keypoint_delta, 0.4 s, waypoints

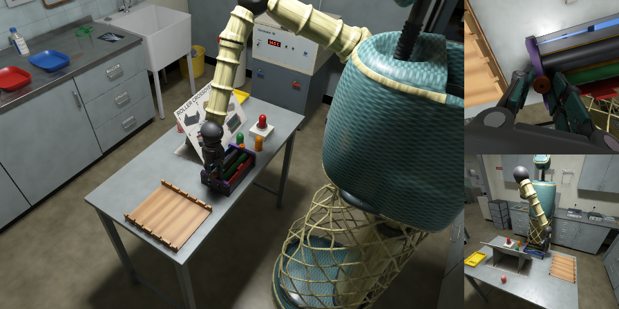R -74 999 919, 0 100 0, 91 0 41, 34. Base. Camera 1105, 0 70 72, 100 0 0

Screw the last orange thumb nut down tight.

R499499501537500469466500529 B500500500
